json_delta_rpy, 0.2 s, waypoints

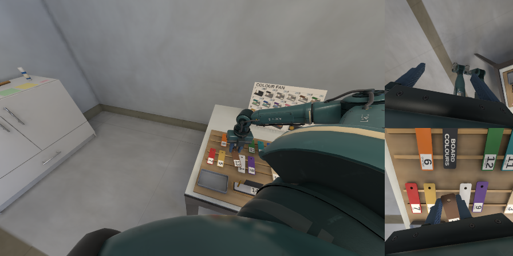R 326 -474 83, 0 0 -100, -62 -78 0, 34. L 405 339 400, 0 0 -100, 0 -100 0, 110. Base. Head -35 41. Camera 99 -48 612, 62 -43 -66, -57 -82 0

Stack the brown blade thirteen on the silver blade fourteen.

{"right": {"position": {"x": -22.6, "y": 15.4, "z": 12.5}, "rotation": {"roll": 0.3, "pitch": 0.4, "yaw": 14.0}, "grip": 0.27}, "left": {"position": {"x": -0.1, "y": 0.0, "z": 0.1}}, "base": {"forward": -0.1, "left": 0.0, "turn_left": 0.0}}
